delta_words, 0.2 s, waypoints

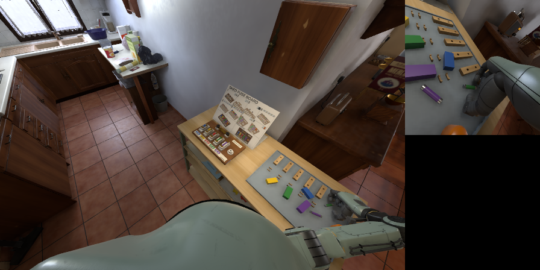R 666 770 171, 0 100 0, 29 0 96, 23, tips 22 27 129, 23 86 130, 8 53 90, -13 48 79. Base. Camera 1614, 0 76 65, 100 0 0

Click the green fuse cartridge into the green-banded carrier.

R left 2 down 16 ccw 1 close 1t500500500i500499500m500500500r500500500 B500500500
